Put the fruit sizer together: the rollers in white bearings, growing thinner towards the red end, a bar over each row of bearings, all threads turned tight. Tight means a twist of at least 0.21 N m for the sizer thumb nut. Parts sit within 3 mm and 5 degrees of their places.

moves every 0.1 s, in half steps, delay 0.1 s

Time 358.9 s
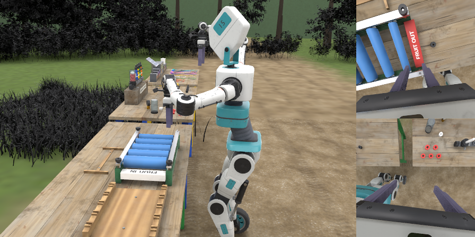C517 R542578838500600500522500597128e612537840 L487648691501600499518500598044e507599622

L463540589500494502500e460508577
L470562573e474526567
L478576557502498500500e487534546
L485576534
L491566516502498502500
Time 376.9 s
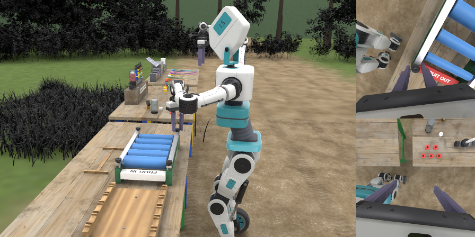C517 R542578838500600500522500597128e612537840 L500655689500600500417500444038e512596615

L500500500500402500500
L500500500500394500500
L500500500500390500500
L500500500500390500500e498496504
L500500500500392500500
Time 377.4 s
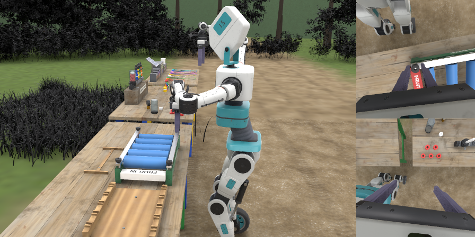C517 R542578838500600500522500597128e612537840 L500655689500600500498500400038e512596615

L500500500500392500500
L500500500500390500500
L500500500500390500500
L500500500500392500500e498498504
L500500500500392500500
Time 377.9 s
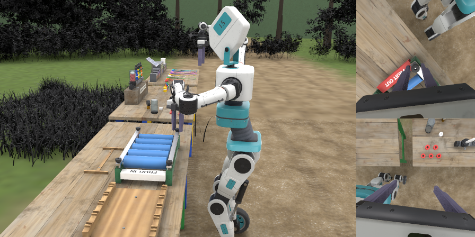C517 R542578838500600500522500597128e612538840 L500655689500600500586500448038e512596615

L500500500500392498500
L500500500500390498500
L500500500500390500500e500498500
L500500500500392500500
L500500500500392500500
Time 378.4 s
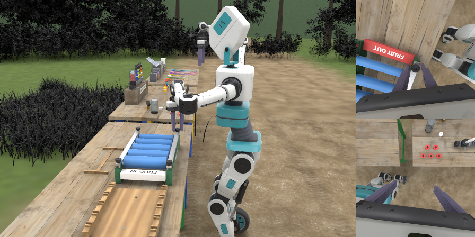C517 R542578838500600500522500597128e612537840 L500655689500600500588500548038e512596615

L500500500500390500500
L500500500500390500500e500496498
L500500500500392500500
L500498500500392500500
L500500500500392500500
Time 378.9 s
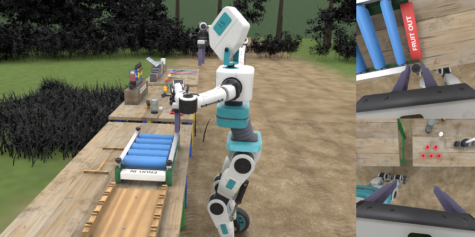C517 R542578838500600500522500597128e612538840 L500655689500600500503500600038e512596615

L500502500500390500500
L500500502500390500500
L500500502500394500500e500494496
L500500500502412500500
L500500500502434500500
